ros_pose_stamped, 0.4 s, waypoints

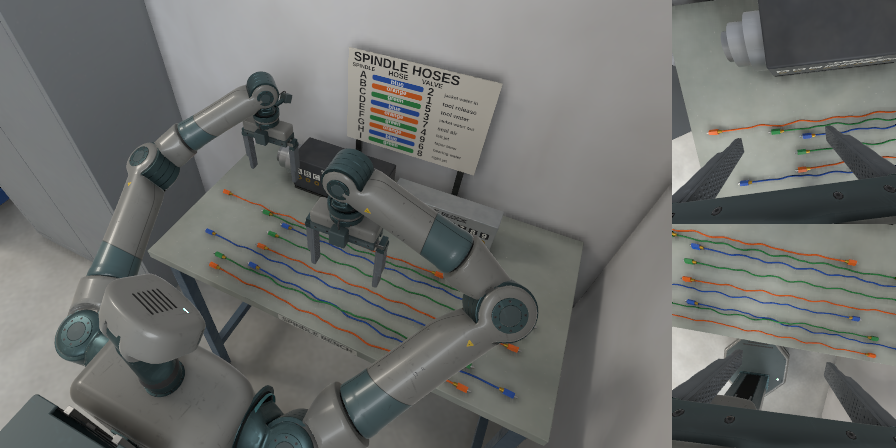R 401 -186 266, 0 0 -100, 0 -100 0, 128. L 693 172 169, 0 0 -100, 0 -100 0, 128. Base. Camera -85 -398 1006, 60 29 -75, 43 -90 0
right_pose: {position: {x: 0.4011, y: -0.1865, z: 0.2658}, orientation: {x: -1.000, y: 0.000, z: 0.001, w: 0.001}}
right_gripper: {position: 0.1280}
left_pose: {position: {x: 0.6933, y: 0.1722, z: 0.1691}, orientation: {x: -1.000, y: 0.000, z: 0.001, w: 0.000}}
left_gripper: {position: 0.1280}
base: {forward: 0.0000, left: 0.0000, turn_left: 0.000}

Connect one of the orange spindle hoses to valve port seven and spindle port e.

right_pose: {position: {x: 0.4400, y: -0.2106, z: 0.2296}, orientation: {x: -0.993, y: 0.120, z: -0.010, w: 0.000}}
right_gripper: {position: 0.0830}
left_pose: {position: {x: 0.6922, y: 0.1992, z: 0.1566}, orientation: {x: -0.993, y: -0.116, z: -0.017, w: 0.002}}
left_gripper: {position: 0.0753}
base: {forward: -0.0007, left: 0.0001, turn_left: 0.000}
